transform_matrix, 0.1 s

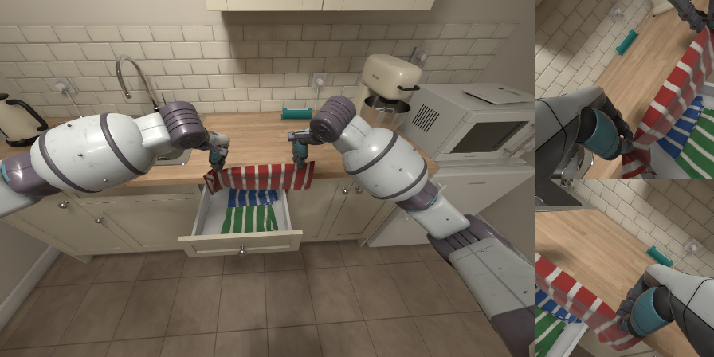R 696 -167 1021, -1 0 -100, 100 8 -1, 0, tips 21 47 154, 30 64 155, 6 60 154. L 702 131 1023, 8 18 -98, -93 36 -1, 0, tips 21 -46 154, 29 -63 155, 6 -59 154. Base. Head -5 45. Camera 196 -7 1448, 70 -6 -71, -9 -100 0
right matrix: -0.076 0.997 -0.014 0.696 0.997 0.076 -0.002 -0.167 0.000 -0.014 -1.000 1.021; gripper: 0.000; thumb: 0.021 0.047 0.154; index: 0.030 0.064 0.155; middle: 0.006 0.060 0.154
left matrix: -0.351 -0.933 0.080 0.702 -0.915 0.360 0.182 0.131 -0.199 -0.010 -0.980 1.023; gripper: 0.000; thumb: 0.021 -0.046 0.154; index: 0.029 -0.063 0.155; middle: 0.006 -0.059 0.154
base: 0.000 0.000 0.000
head: -0.086 0.786

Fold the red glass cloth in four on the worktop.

right matrix: -0.076 0.997 -0.013 0.696 0.997 0.076 -0.001 -0.167 0.000 -0.013 -1.000 1.013; thumb: 0.023 0.064 0.148; index: 0.029 0.051 0.150; middle: 0.006 0.056 0.152
left matrix: -0.358 -0.930 0.083 0.702 -0.910 0.368 0.190 0.131 -0.207 -0.007 -0.978 1.015; gripper: 0.001; thumb: 0.023 -0.065 0.148; index: 0.029 -0.051 0.150; middle: 0.007 -0.056 0.152
